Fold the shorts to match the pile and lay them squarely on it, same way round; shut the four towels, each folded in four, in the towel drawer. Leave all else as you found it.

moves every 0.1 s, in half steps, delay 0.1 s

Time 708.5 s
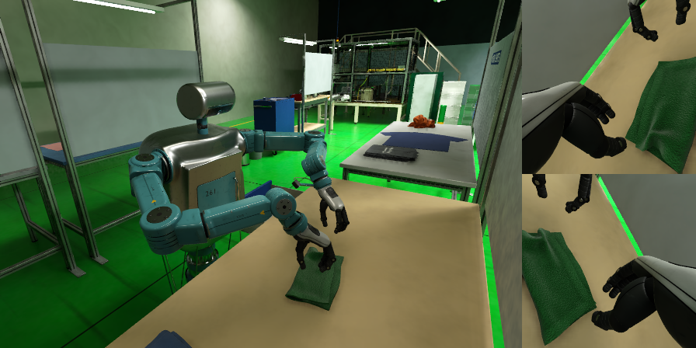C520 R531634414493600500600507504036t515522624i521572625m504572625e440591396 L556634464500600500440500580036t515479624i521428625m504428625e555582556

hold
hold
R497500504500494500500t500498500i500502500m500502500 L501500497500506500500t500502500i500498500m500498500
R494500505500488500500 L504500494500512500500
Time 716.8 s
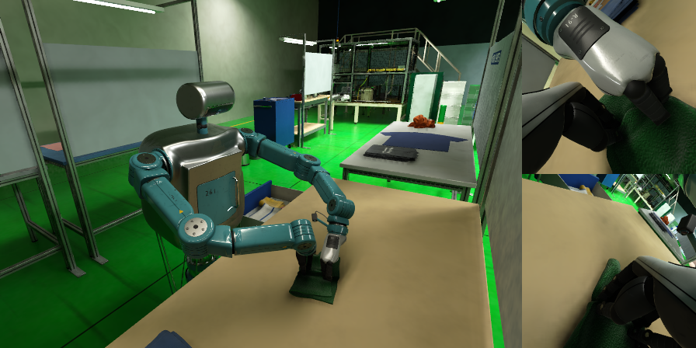C520 R530661444501600500539500592002t515534624i521551625m505552625e454608412 L547661434500600500539500592000t516467624i521453625m505454624e543600523

Li496525485
R497508499 Lt505460480
Rm497488494
R497510499
hold
hold
hold
R497508499
hold
hold
R497510499
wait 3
R497508499
L502510499
hold
hold
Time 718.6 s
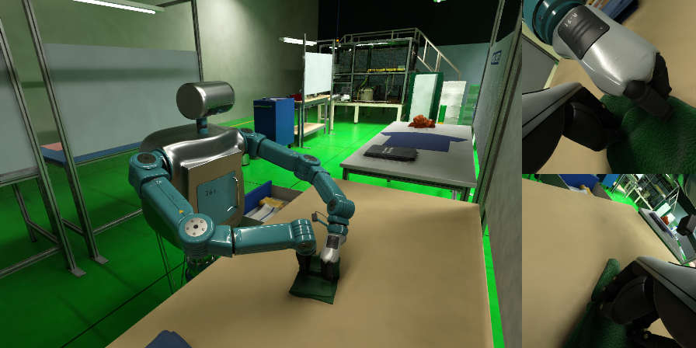C520 R530661444501600500539500592002t516534624i522551625m508551625e454608412 L547661434500600500539500592000t516466624i522452625m504454624e543600523

R497502499 L501502502
R497494499 L501494502
R499486498 L502486499m501512493
R500478500501500502500 L502476499
R500470500 L500468500
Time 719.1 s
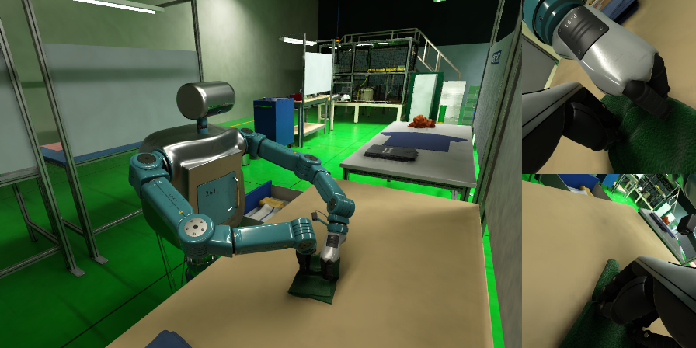C520 R530659443501600500539500592002t516534624i521551625m508551625e454607412 L547660434500600500539500592000t516466624i522452625m504454624e544599524

R500464500 L500464500501498502500
R500458500499502503500 L500458500
R500452500 L498452501
R498448501 L499448503
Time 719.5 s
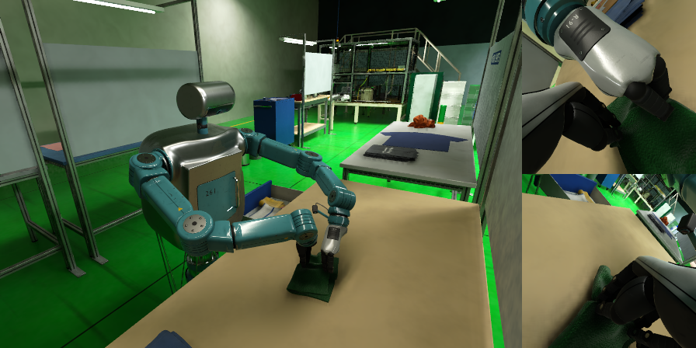C520 R530652443499600500539500592002t516534624i521551625m508551625e454604411 L547652434500600500538500592000t516466624i522452625m504455624e545596525

R498444501 L498444501
R496446502 L498444501500502500500e508466503
R497446504 L496444502
R496446504500504500500e498472487 L495446503502504499500
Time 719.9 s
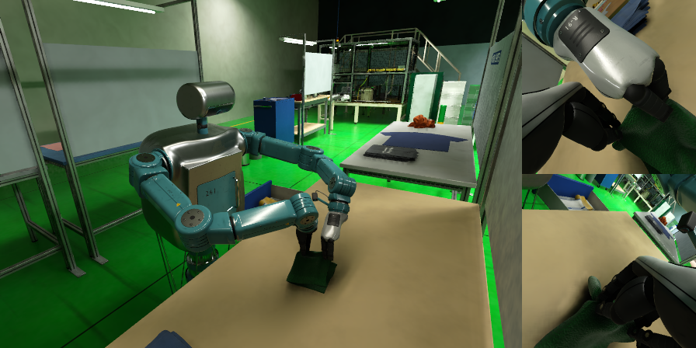C520 R530640444499600500539501592002t516534624i521551625m508551625e455599409 L546640434500600500539500592000t516466624i522452625m504455624e547590526

R494446505500508500500e493470486 L490448503500508500500
R490450507500508500500 L487450504500508500500
R489452510502508499500 L487452504500508500500
R487454513502508499500 L483456506501506502500
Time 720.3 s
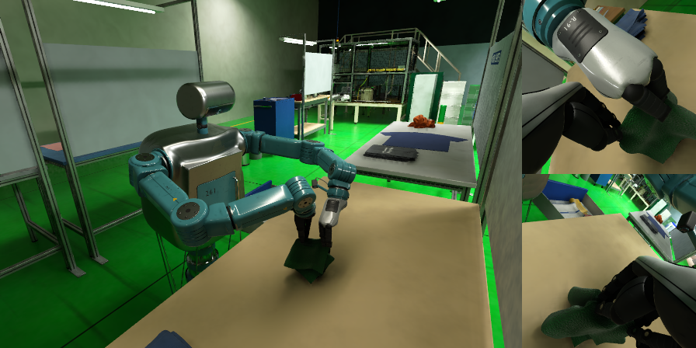C520 R528628445499600500544501590002t515534624i521550625m508551625e453592406 L544628435500600500543500590000t516466624i522452625m504455624e548583526

R485458514501510502500 L479456508501506502500
R478460515501510502500 L476460510500504500500
R476464519500510500500 L470464512500504500500
R474472520500510500500 L470472515500506500500
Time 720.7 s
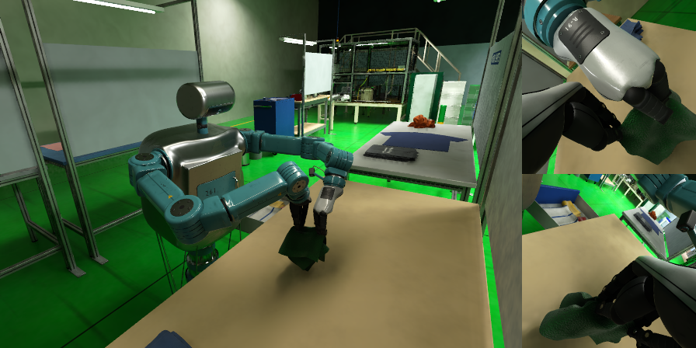C520 R525620448499600500549500587002t515534624i521550625m508551625e451590404 L540620437500600500547500589000t516466624i522452625m504455624e549580527

R474480520500510500500 L468480516500506500500
R474486520500510500500 L470486515500504500500
R474488520501508502500 L471488514501504502500e504488509
R478492518501506502500 L474492515501506502500
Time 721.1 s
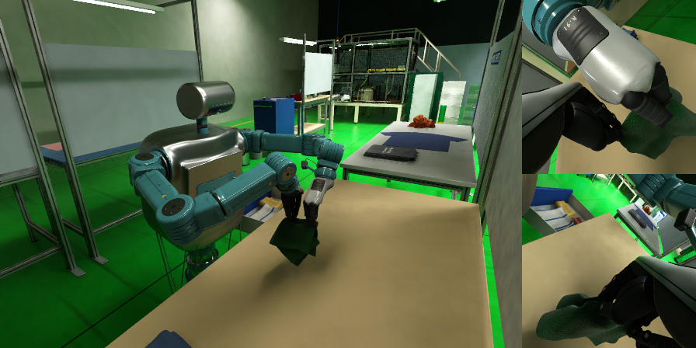C520 R519615452499600500556500583002t515534624i521550625m508551625e448588401 L534615440500600500550500587000t516466624i522452625m504455624e550578530

R481494516500506500500e487492491 L478496513
R482496513500506500500 L481498512500504500500
R483498511 L482498509
hold
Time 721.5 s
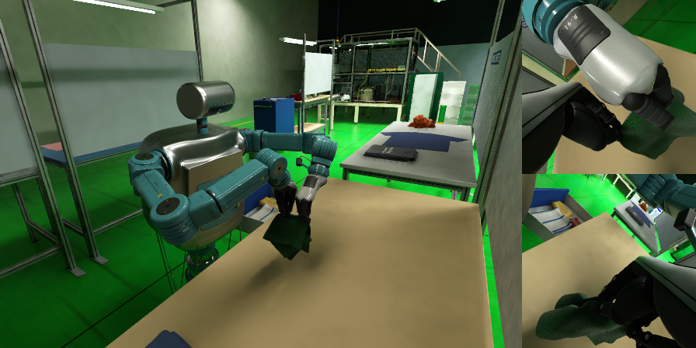C520 R515613455499600500559501580002t515534624i521550625m508551625e445587399 L529614443500600500552500585000t516466624i522452625m504455624e551576532

R499500503
R501500502 L500500500
R501500502500502500500
R500500500
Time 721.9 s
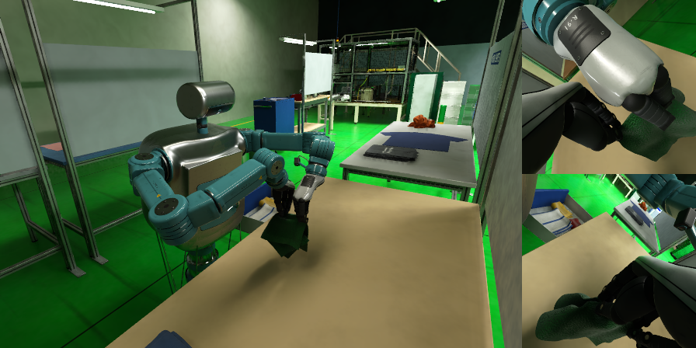C520 R514614456499600500560501580002t515534624i521550625m508551625e445587399 L527614443500600500553500585000t516466624i522452625m504455624e551576532

hold
hold
hold
hold
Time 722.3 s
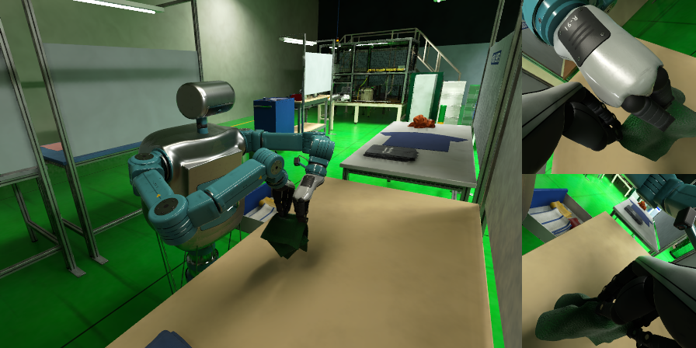C520 R514614456499600500560501580002t515534624i521550625m508551625e445587399 L527614443500600500553500585000t516466624i522452625m504455624e551576532

R502500499 L502500499
hold
hold
hold
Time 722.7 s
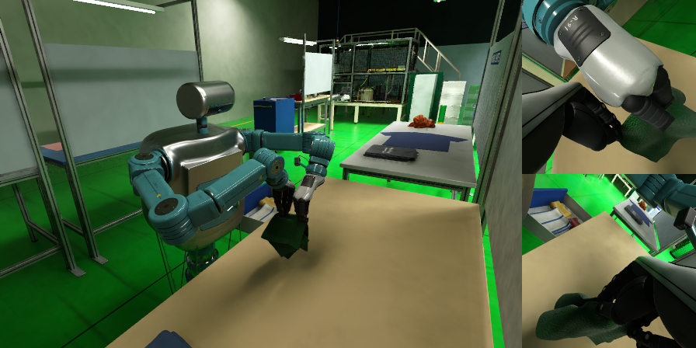C520 R514614456499600500560501580002t515534624i521550625m508551625e445587399 L527614443500600500553500585000t516466624i522452625m504455624e551576532

hold
hold
hold
hold
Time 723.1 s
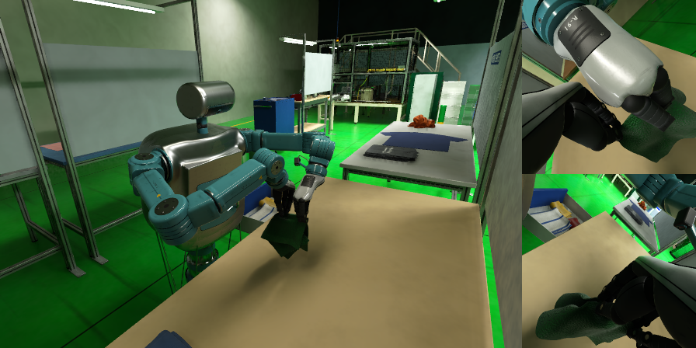C520 R514614456499600500560501580002t515534624i521550625m508551625e445587399 L527614443500600500553500585000t516466624i522452625m504455624e551576532

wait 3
B499500500
B493500500
B481501500
B467501500
B455502500
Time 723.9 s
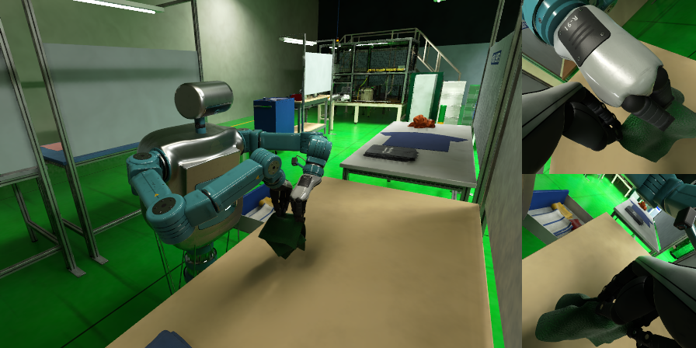C520 R511614459499600500560501580002t515534624i521550625m508551625e442587401 L524614446500600501553500585000t516466624i522452625m504455624e548576534

B446502500
B440502500
B438502501
Li496525485 B440502501
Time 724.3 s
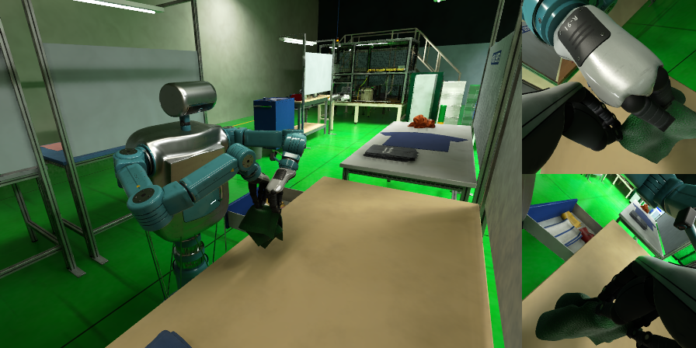C520 R492614475499600500560501580002t515534624i521550625m508551625e425587415 L505614462500600500553500585000t516466624i522452625m504455624e531576549

B445502500
B453502500
B463501500
B475501500
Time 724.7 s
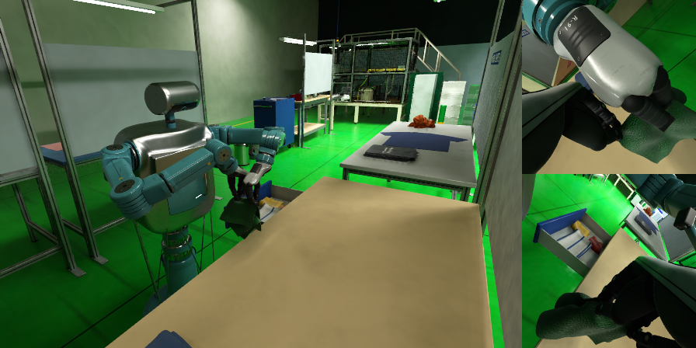C520 R474613490499600500560501580002t515534624i521550625m508551625e407587431 L487613477500600500553500585000t516466624i521452625m504455624e512576564

B488501500
B494505500
B489514500
B478526499
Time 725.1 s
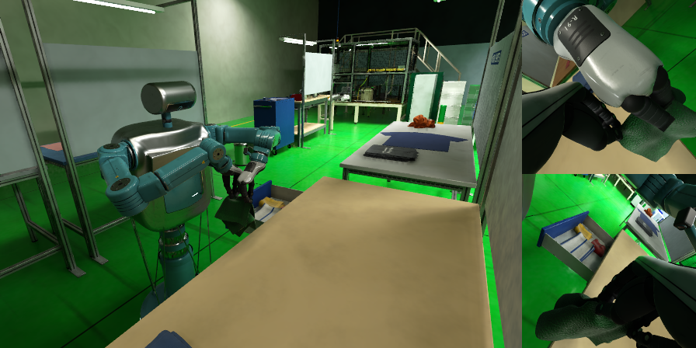C520 R471614494499600500560500580002t515534624i521550625m508551625e401587436 L484614481500600501553500585000t516466624i521452625m504455624e507576570

B468536499
B463541499
B463541499
B467537499
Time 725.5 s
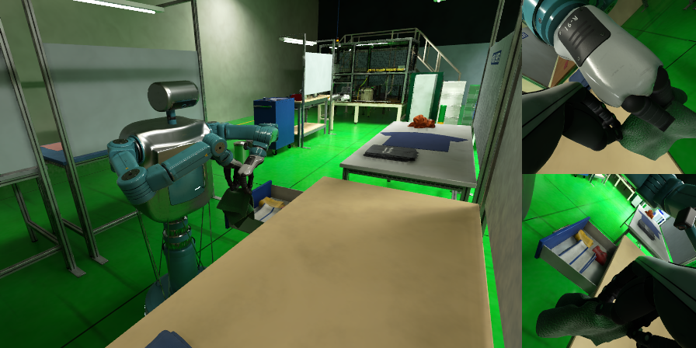C520 R469613515499600500561501580002t515534624i521550625m508551625e400587455 L482614502500600500553500585000t516466624i521452625m504455624e506576588

B474529500
B483518500
B493508500
B499507500
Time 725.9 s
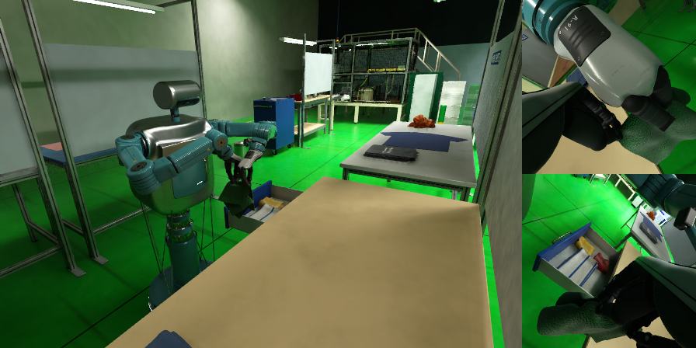C520 R468613531499600500561501580002t515534624i521550625m508551625e399587473 L481613518500600500553500585000t516466624i521452625m504455624e505576605

B499515500
B495528500
B492540500
B491549500
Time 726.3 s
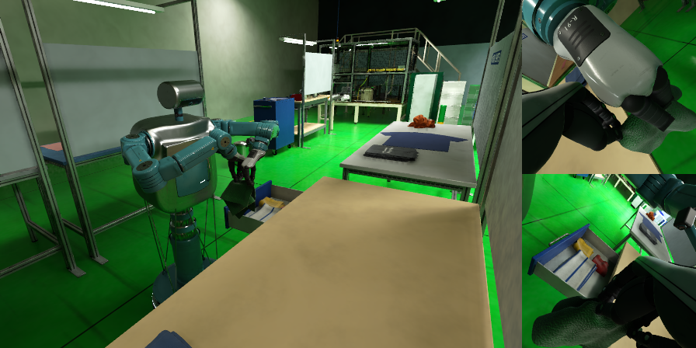C520 R472614537499600500561500580002t515534624i521550625m508551625e402587478 L485614524500600500553500585000t516466624i521452625m504455624e508576611

B490556500
B489561500
B488564500
B488564501
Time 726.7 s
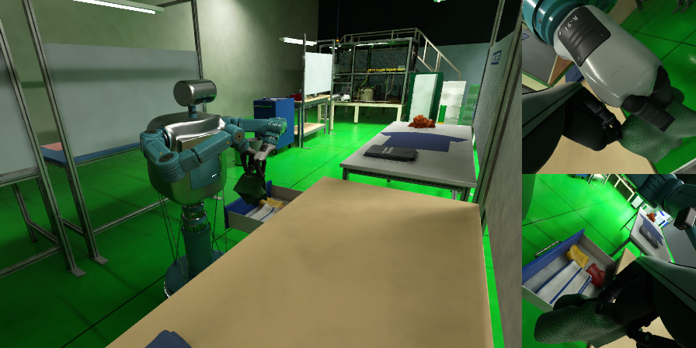C520 R484614560499600500561501580002t515534624i521550625m508551625e413587500 L497614547500600500553500585000t516466624i521452625m504455624e519576632

B489562501
B490559500
B491553500
B492545500
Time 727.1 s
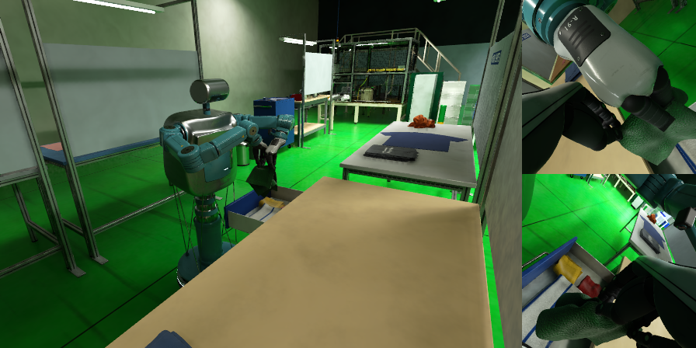C520 R497614584499600500561501580002t515534624i521550625m508551625e427587524 L510614571500600500553500585000t516466624i521452625m504455624e532576657

B493536500
B495525500
B498513500
hold
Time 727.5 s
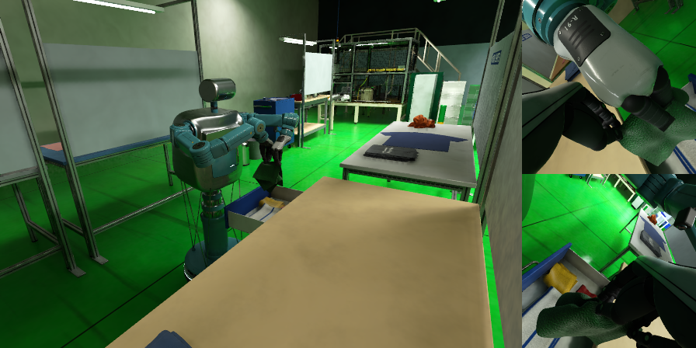C520 R504614598499600500560501580002t515534624i521550625m508551625e435587540 L517614585500600500553500585000t516466624i521452625m504455624e540576673

hold
hold
hold
hold
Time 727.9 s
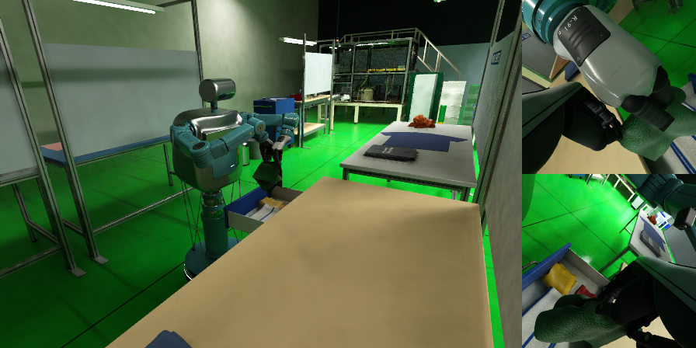C520 R504614597499600500561501580002t515534624i521550625m508551625e435587540 L517614584500600500553500585000t516466624i521452625m504455624e540576673

hold
hold
hold
hold
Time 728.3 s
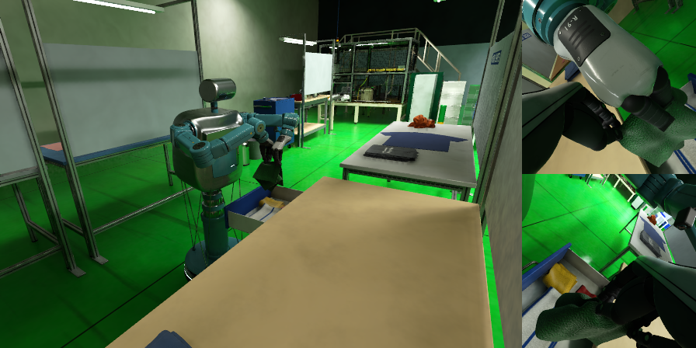C520 R504614597499600500561501580002t515534624i521550625m508551625e435587540 L517614584500600500553500585000t516466624i521452625m504455624e540576673

hold
hold
hold
hold
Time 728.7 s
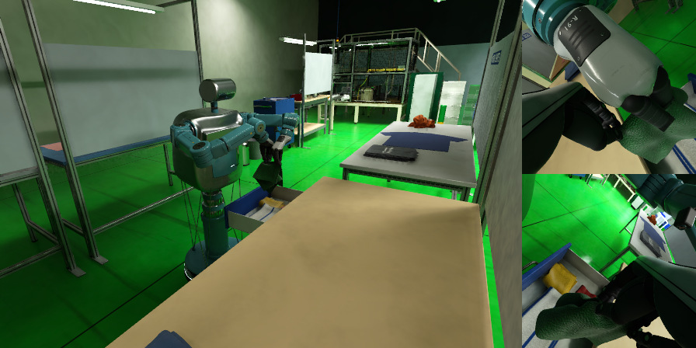C520 R504614597499600500561501580002t515534624i521550625m508551625e435587540 L517614584500600500553500585000t516466624i521452625m504455624e540576673

hold
hold
hold
hold
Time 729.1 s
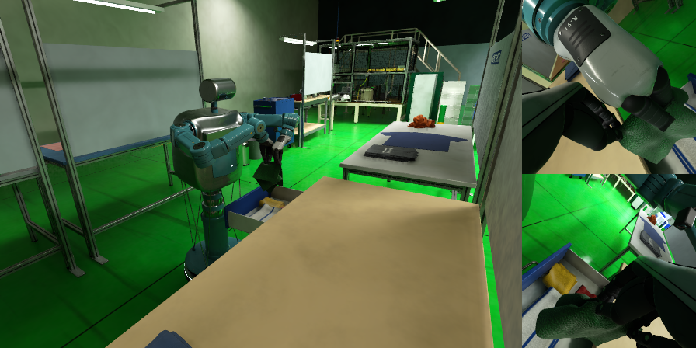C520 R504614597499600500561501580002t515534624i521550625m508551625e435587540 L517614584500600500553500585000t516466624i521452625m504455624e540576673

hold
hold
hold
hold
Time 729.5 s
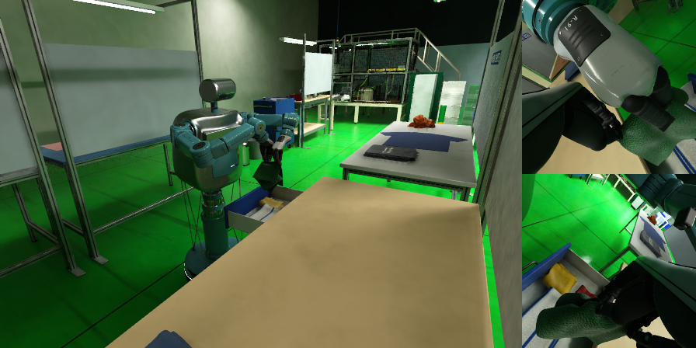C520 R504614597499600500561501580002t515534624i521550625m508551625e435587540 L517614584500600500553500585000t516466624i521452625m504455624e540576673

hold
hold
hold
R496508500 L496508500
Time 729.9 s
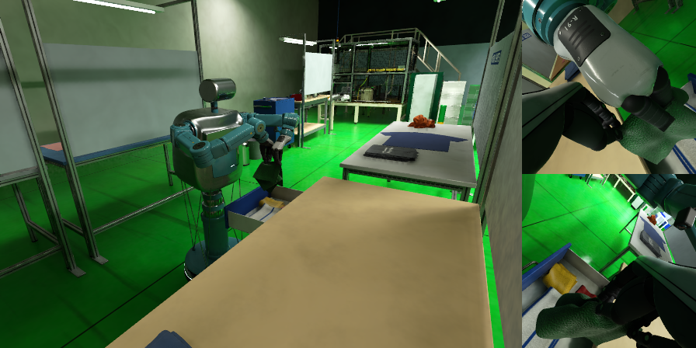C520 R504614597499600500561501580002t515534624i521550625m508551625e435587540 L517614584500600500553500585000t516466624i521452625m504455624e540576673

R488516499 L488516499
R483522497 L484522499
R481524498 L481524498
R479530499 L479530497500498500500
